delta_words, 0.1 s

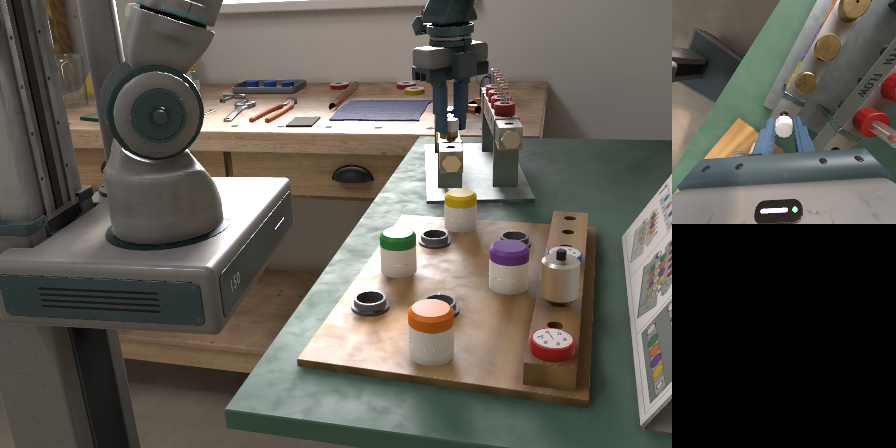R 164 272 1109, 0 100 0, 88 0 48, 24. Base. Camera 397, -2 36 93, 100 6 0

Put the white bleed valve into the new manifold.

R down 7 close 24 B500500500
